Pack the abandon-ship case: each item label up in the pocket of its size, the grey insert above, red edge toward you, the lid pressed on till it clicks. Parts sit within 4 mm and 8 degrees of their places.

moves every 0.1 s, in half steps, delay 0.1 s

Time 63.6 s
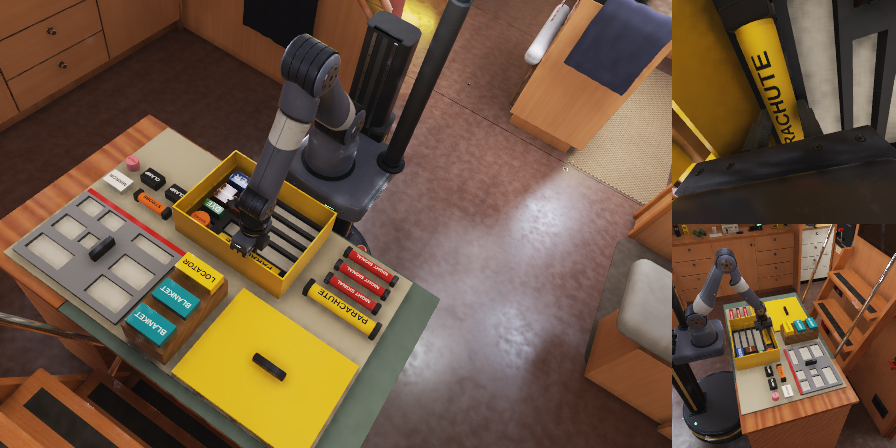C554 R496789413495600493552509585038e518653445

R501498501
hold
R501500501500500500510
R500498503500500500504
R499498501
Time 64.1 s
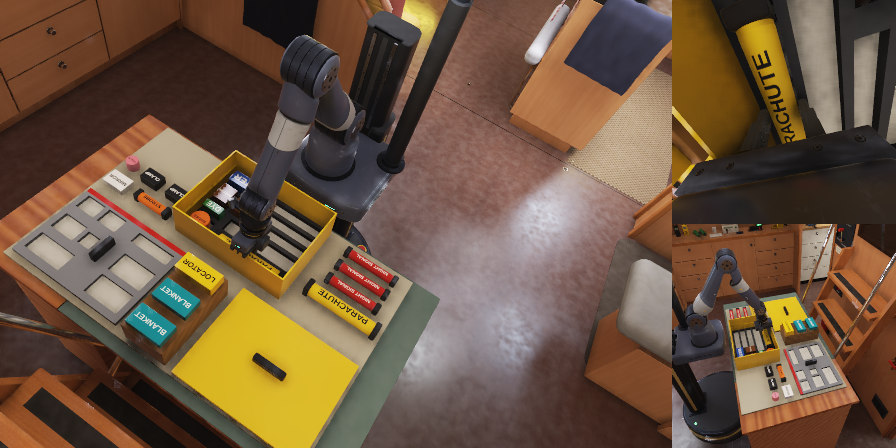C554 R496789412495600493552509585041e518653445

hold
hold
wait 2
R502478504
R503454506
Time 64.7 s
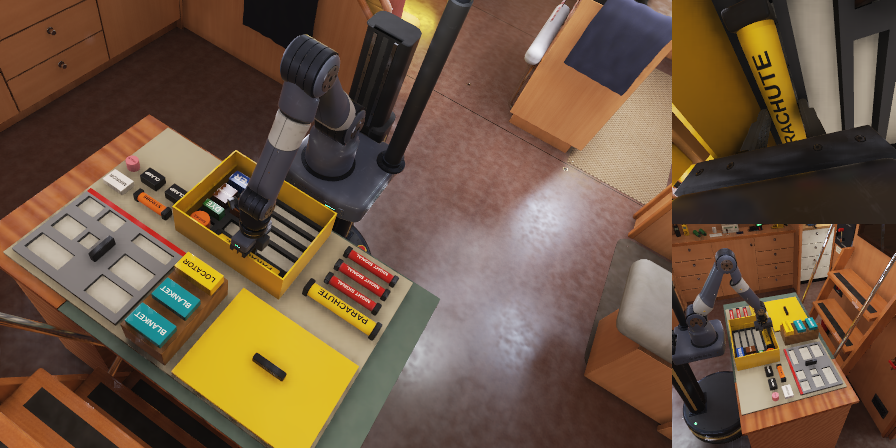C554 R496789413495600493552509585041e518653445

R503426508
R505406510
R509398511
R515398508
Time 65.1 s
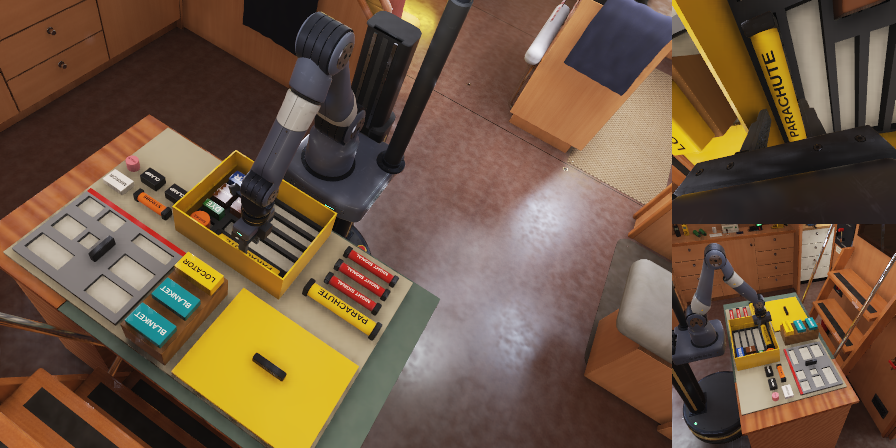C554 R497774414495600493552509585042e525644457

R528414496501500499500
R546432485503500497510
R567458471504500498500
R583482462504500498500
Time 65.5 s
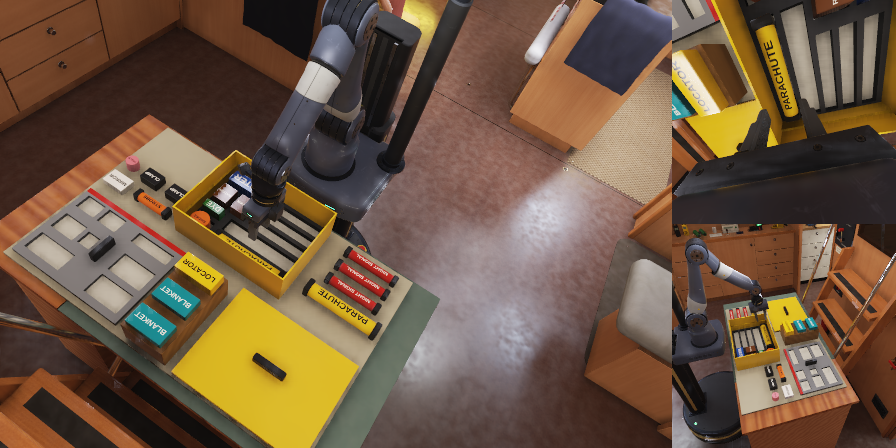C554 R503754413496600493553508585047e536638470

R590504455503500497500
R591520453503500497500
R590534455503500497500
R588540453501500496500
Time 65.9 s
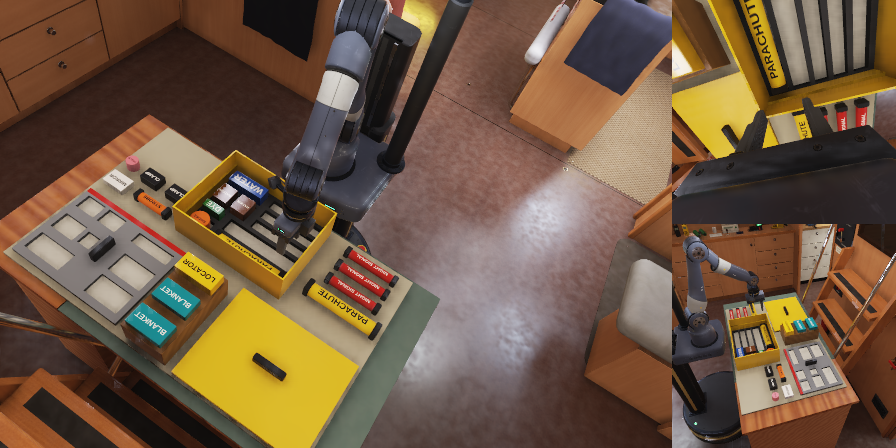C554 R522754403496600496553505585052e541638466

R583544454501500496500
R581550455501500496500
R580554457501500496500
R577554457501500496500
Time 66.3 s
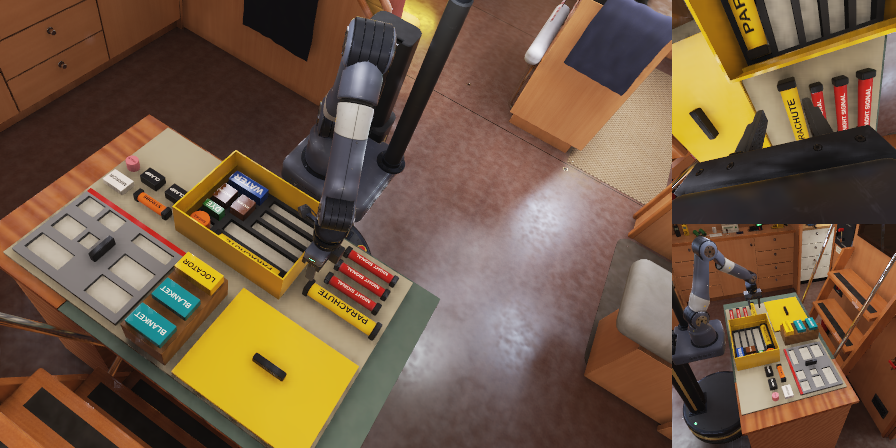C554 R541764393498600498553502585052e545643452

R575556460503500497500
R565556464
R545546474
R525530485500500497500
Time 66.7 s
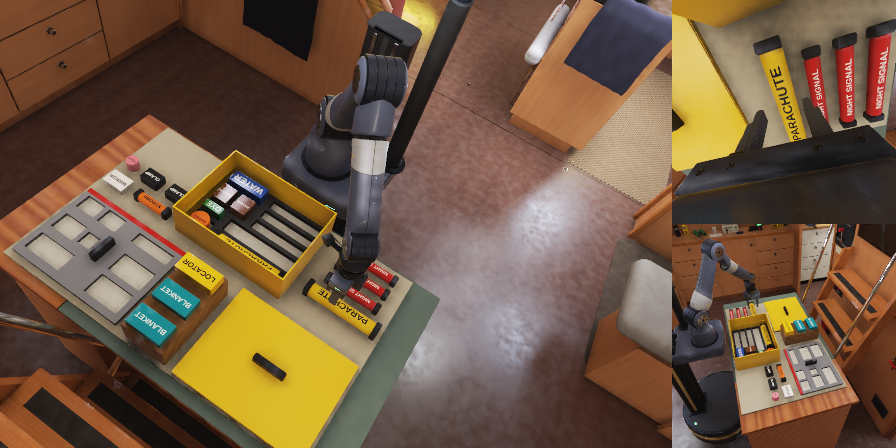C554 R557776384499600501553500585052e552652438

R508514497
hold
hold
hold
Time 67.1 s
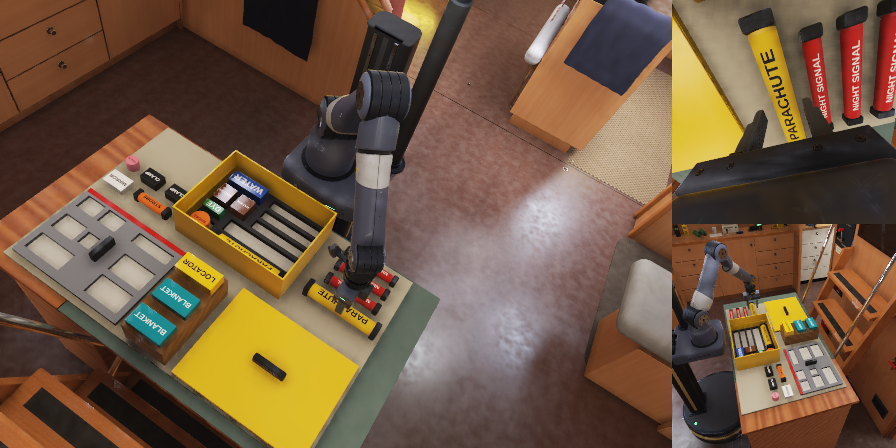C554 R560780382500600501553499585052e554655434

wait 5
R496514502
R496532502
R499540501
R499538501
